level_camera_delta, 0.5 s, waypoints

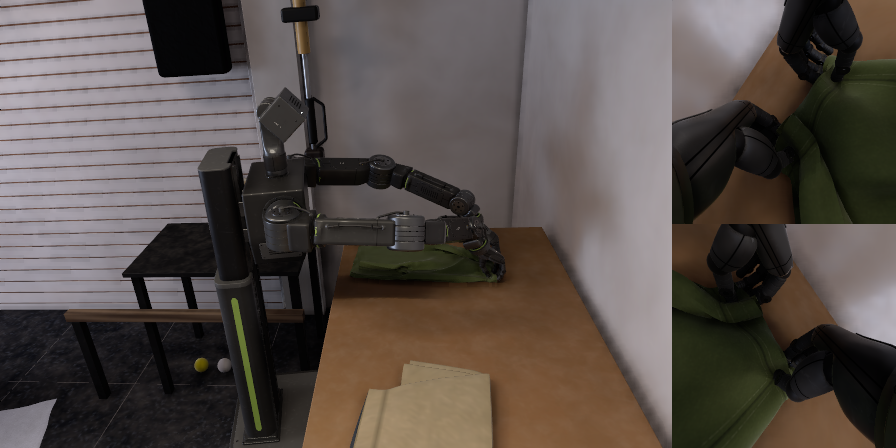R 405 875 1378, -7 100 -2, 97 7 24, 0, tips 15 40 100, 18 52 105, 3 51 104, -11 50 102, -23 51 92. L 421 874 1485, -6 100 3, -86 -7 50, 1, tips 14 -39 100, 18 -52 105, 4 -53 104, -11 -50 102, -23 -51 92. Base. Camera 888, -3 43 90, 100 8 0

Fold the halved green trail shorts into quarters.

R494504499500500501501t501513494i499485495m501494498r500496500l500497500 L496502504500500500499t501488495i499513495m500508498r500503500l500503500 B500500500
